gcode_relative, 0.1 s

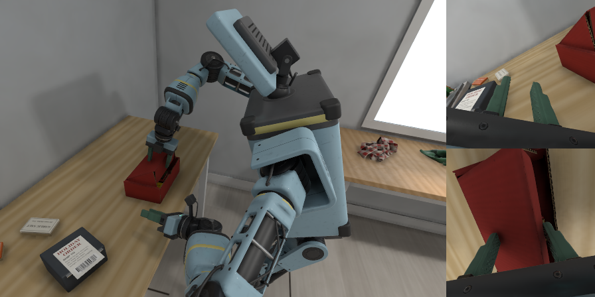R 503 -1 121, 19 -2 -98, -98 1 -20, 65. L 422 255 117, 98 -20 -9, -21 -74 -63, 31. Base. Camera 159 728 716, 10 -84 -54, -98 -19 11

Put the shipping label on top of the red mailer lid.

T1 G91 G1 X-1.6 Y-0.3 Z-2.7 A0.0 B-0.9 C0.0 S70.5
T2 G91 G1 X1.7 Y15.4 Z-1.2 A3.5 B-0.2 C-1.4 S32.6
